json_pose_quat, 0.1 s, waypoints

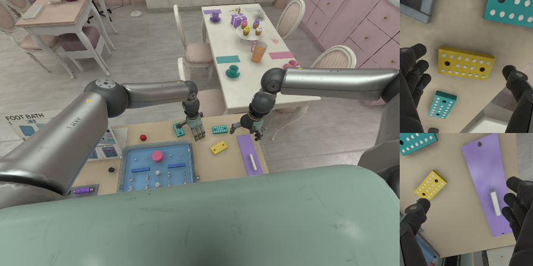R 421 -266 153, 0 1 -100, -26 -97 -1, 103, tips 0 -61 146, 23 60 147, 0 59 147, -23 59 147. L 532 -31 46, 1 -5 -100, 94 35 -1, 103, tips 0 61 146, 23 -60 147, 0 -60 147, -23 -59 147. Base. Camera 119 -10 783, 46 -6 -89, -12 -99 0
{"right": {"position": [0.421, -0.266, 0.153], "rotation": [0.003, -0.992, 0.130, 0.001], "gripper": 0.103, "thumb": [0.000, -0.061, 0.146], "index": [0.023, 0.060, 0.147], "middle": [0.000, 0.059, 0.147], "ring": [-0.023, 0.059, 0.147]}, "left": {"position": [0.532, -0.031, 0.046], "rotation": [0.017, 0.571, 0.820, -0.016], "gripper": 0.103, "thumb": [0.000, 0.061, 0.146], "index": [0.023, -0.060, 0.147], "middle": [0.000, -0.060, 0.147], "ring": [-0.023, -0.059, 0.147]}, "base": [0.000, 0.000, 0.000]}

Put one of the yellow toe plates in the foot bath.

{"right": {"position": [0.421, -0.265, 0.153], "gripper": 0.102, "thumb": [0.000, -0.061, 0.145], "middle": [0.000, 0.060, 0.147]}, "left": {"position": [0.532, -0.033, 0.020], "rotation": [0.018, 0.572, 0.820, -0.016], "gripper": 0.099, "thumb": [0.000, 0.058, 0.146], "index": [0.023, -0.058, 0.147], "ring": [-0.023, -0.058, 0.147]}}
